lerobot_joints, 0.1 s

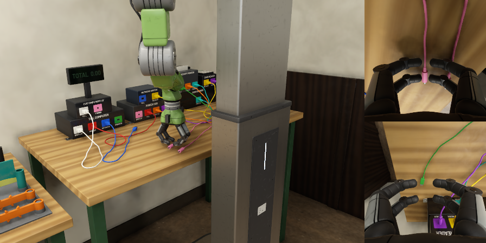R joints 47 2 56 37 39 -117 -99, 406 -548 145, 0 0 -100, -2 100 0, 28, tips 19 -22 131, 18 22 131, -18 22 131, -18 -22 131. L joints -45 -61 54 81 26 -88 94, 186 91 6, -1 0 -100, -92 -39 0, 13, tips 18 15 128, 18 -14 128, -18 -14 128, -18 15 128. Torso joints 842. Base. Camera -724 810 477, 73 -61 -31, -65 -76 -2
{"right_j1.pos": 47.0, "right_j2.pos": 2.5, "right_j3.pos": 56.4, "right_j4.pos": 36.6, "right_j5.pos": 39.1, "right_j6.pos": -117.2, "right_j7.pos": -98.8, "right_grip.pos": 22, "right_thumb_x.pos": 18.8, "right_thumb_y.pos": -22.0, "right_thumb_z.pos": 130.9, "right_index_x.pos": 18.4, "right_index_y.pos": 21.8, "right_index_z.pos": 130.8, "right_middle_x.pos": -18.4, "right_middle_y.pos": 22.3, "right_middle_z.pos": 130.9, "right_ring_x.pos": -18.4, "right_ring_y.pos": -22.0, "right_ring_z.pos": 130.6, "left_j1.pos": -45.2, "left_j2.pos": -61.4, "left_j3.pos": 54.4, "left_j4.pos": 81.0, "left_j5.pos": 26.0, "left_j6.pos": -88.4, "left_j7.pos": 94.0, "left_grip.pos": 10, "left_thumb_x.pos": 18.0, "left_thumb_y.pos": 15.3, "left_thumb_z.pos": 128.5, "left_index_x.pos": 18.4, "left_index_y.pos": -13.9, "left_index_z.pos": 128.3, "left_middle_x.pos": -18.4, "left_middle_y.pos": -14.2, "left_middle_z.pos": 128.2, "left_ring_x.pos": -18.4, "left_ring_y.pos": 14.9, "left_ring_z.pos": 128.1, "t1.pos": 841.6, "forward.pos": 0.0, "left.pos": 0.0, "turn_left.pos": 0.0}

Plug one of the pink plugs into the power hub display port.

{"right_j1.pos": 47.0, "right_j2.pos": 2.5, "right_j3.pos": 56.4, "right_j4.pos": 36.6, "right_j5.pos": 39.1, "right_j6.pos": -117.2, "right_j7.pos": -98.8, "right_grip.pos": 22, "right_thumb_x.pos": 18.8, "right_thumb_y.pos": -22.1, "right_thumb_z.pos": 130.9, "right_index_x.pos": 18.4, "right_index_y.pos": 22.4, "right_index_z.pos": 130.7, "right_middle_x.pos": -18.4, "right_middle_y.pos": 22.1, "right_middle_z.pos": 130.8, "right_ring_x.pos": -18.4, "right_ring_y.pos": -22.1, "right_ring_z.pos": 130.6, "left_j1.pos": -45.1, "left_j2.pos": -60.2, "left_j3.pos": 53.2, "left_j4.pos": 79.7, "left_j5.pos": 25.3, "left_j6.pos": -86.6, "left_j7.pos": 93.1, "left_grip.pos": 2, "left_thumb_x.pos": 18.0, "left_thumb_y.pos": 8.3, "left_thumb_z.pos": 125.5, "left_index_x.pos": 18.4, "left_index_y.pos": -2.9, "left_index_z.pos": 123.3, "left_middle_x.pos": -18.4, "left_middle_y.pos": -3.2, "left_middle_z.pos": 123.2, "left_ring_x.pos": -18.4, "left_ring_y.pos": 3.9, "left_ring_z.pos": 123.1, "t1.pos": 841.6, "forward.pos": 0.0, "left.pos": 0.1, "turn_left.pos": 0.0}
